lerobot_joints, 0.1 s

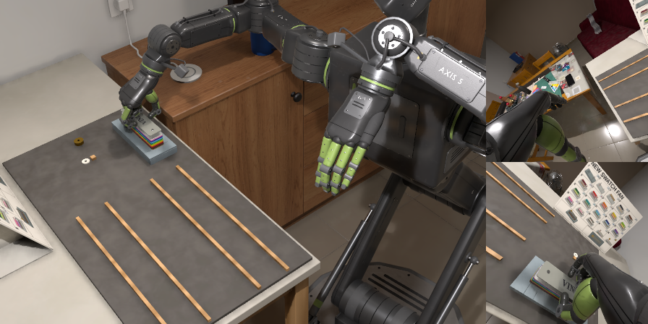R joints 105 120 -99 111 81 -60 2, 291 -578 912, -2 -4 -100, 98 -18 -1, 19, tips 17 23 107, 17 69 108, 6 45 63, -10 43 56, -22 42 51. L joints 131 36 -79 115 99 -101 80, 365 91 1190, 0 0 -100, -100 0 0, 96, tips 15 12 123, 21 -106 124, 4 -106 125, -13 -107 122, -28 -104 102. Torso joints 361. Base. Camera 1082 577 1945, -53 -54 -65, -67 74 -6
{"right_j1.pos": 105.4, "right_j2.pos": 120.1, "right_j3.pos": -99.2, "right_j4.pos": 111.5, "right_j5.pos": 80.8, "right_j6.pos": -60.4, "right_j7.pos": 2.1, "right_grip.pos": 20, "right_thumb_x.pos": 16.7, "right_thumb_y.pos": 23.2, "right_thumb_z.pos": 106.7, "right_index_x.pos": 17.0, "right_index_y.pos": 69.4, "right_index_z.pos": 108.1, "right_middle_x.pos": 6.4, "right_middle_y.pos": 44.7, "right_middle_z.pos": 62.6, "right_ring_x.pos": -9.7, "right_ring_y.pos": 43.3, "right_ring_z.pos": 55.7, "right_little_x.pos": -21.8, "right_little_y.pos": 41.7, "right_little_z.pos": 51.1, "left_j1.pos": 130.7, "left_j2.pos": 35.5, "left_j3.pos": -78.5, "left_j4.pos": 114.7, "left_j5.pos": 98.6, "left_j6.pos": -101.1, "left_j7.pos": 80.4, "left_grip.pos": 100, "left_thumb_x.pos": 15.0, "left_thumb_y.pos": 12.0, "left_thumb_z.pos": 123.1, "left_index_x.pos": 21.1, "left_index_y.pos": -105.7, "left_index_z.pos": 124.2, "left_middle_x.pos": 4.0, "left_middle_y.pos": -106.2, "left_middle_z.pos": 125.3, "left_ring_x.pos": -12.5, "left_ring_y.pos": -106.9, "left_ring_z.pos": 121.5, "left_little_x.pos": -28.1, "left_little_y.pos": -104.4, "left_little_z.pos": 102.2, "t1.pos": 360.9, "forward.pos": 0.0, "left.pos": 0.0, "turn_left.pos": 0.0}

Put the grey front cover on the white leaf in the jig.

{"right_j1.pos": 105.2, "right_j2.pos": 120.2, "right_j3.pos": -99.7, "right_j4.pos": 111.5, "right_j5.pos": 80.6, "right_j6.pos": -59.9, "right_j7.pos": 2.1, "right_grip.pos": 4, "right_thumb_x.pos": 16.7, "right_thumb_y.pos": 28.6, "right_thumb_z.pos": 104.4, "right_index_x.pos": 18.0, "right_index_y.pos": 62.7, "right_index_z.pos": 105.6, "right_middle_x.pos": 6.4, "right_middle_y.pos": 44.7, "right_middle_z.pos": 62.5, "right_ring_x.pos": -9.8, "right_ring_y.pos": 43.6, "right_ring_z.pos": 55.5, "right_little_x.pos": -21.4, "right_little_y.pos": 41.7, "right_little_z.pos": 51.1, "left_j1.pos": 130.7, "left_j2.pos": 35.5, "left_j3.pos": -78.5, "left_j4.pos": 114.7, "left_j5.pos": 98.6, "left_j6.pos": -101.1, "left_j7.pos": 80.4, "left_grip.pos": 100, "left_thumb_x.pos": 15.0, "left_thumb_y.pos": 12.0, "left_thumb_z.pos": 123.1, "left_index_x.pos": 21.1, "left_index_y.pos": -105.6, "left_index_z.pos": 124.2, "left_middle_x.pos": 4.0, "left_middle_y.pos": -106.2, "left_middle_z.pos": 125.3, "left_ring_x.pos": -12.6, "left_ring_y.pos": -106.9, "left_ring_z.pos": 121.5, "left_little_x.pos": -28.2, "left_little_y.pos": -104.4, "left_little_z.pos": 102.2, "t1.pos": 360.9, "forward.pos": 0.1, "left.pos": 0.0, "turn_left.pos": 0.0}
